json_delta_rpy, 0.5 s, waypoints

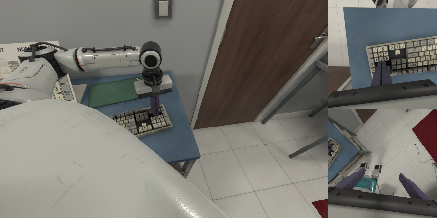R 314 -200 1265, 0 0 -100, 0 -100 0, 128. L 382 323 898, 0 0 -100, -86 51 0, 2. Base. Head 41 49. Camera 129 52 1337, 50 44 -75, 66 -75 0

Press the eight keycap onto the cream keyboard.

{"right": {"position": {"x": 0.4, "y": 0.0, "z": 0.0}}, "left": {"position": {"x": -0.5, "y": 0.6, "z": -9.8}, "grip": 0.05}, "base": {"forward": -0.3, "left": 0.0, "turn_left": 0.0}}
